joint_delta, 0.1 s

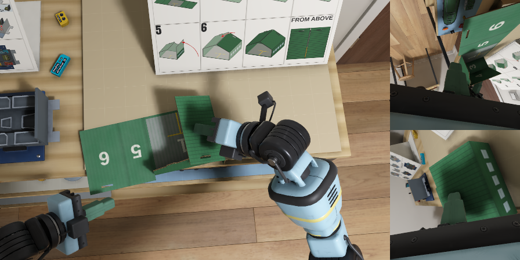R joints 63 36 -11 105 -109 83 -128, 585 -243 112, 46 60 -65, -19 -65 -73, 0. L joints 85 35 -66 116 -114 50 -41, 485 -15 67, 23 -76 -61, 85 -14 50, 0. Torso joints 361. Base. Camera 380 -163 991, 23 -8 -97, -24 -97 2

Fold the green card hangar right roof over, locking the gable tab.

R500499497498498500500501 L463553487513458438411500 B500500500
